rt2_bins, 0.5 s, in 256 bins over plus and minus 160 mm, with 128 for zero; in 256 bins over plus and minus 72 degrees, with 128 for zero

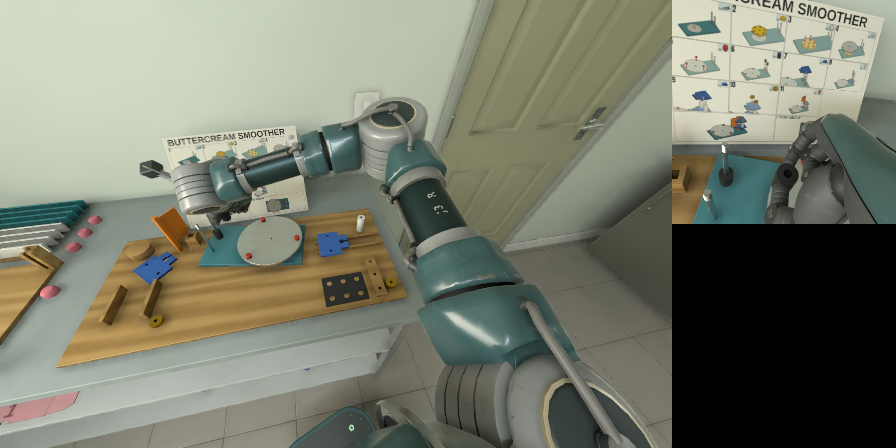R 631 10 148, 25 29 -93, 76 -65 0, 8, tips 18 31 106, 18 62 108, 6 45 62, -10 43 56, -22 42 51. Base. Head -29 46. Camera 125 -42 551, 61 -33 -72, -48 -88 0

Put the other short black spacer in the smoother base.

0 138 178 133 128 128 88 255 128 128 128 128 128 128 128 128 128 128 128 128 128 128 128 128 128 128 128 128
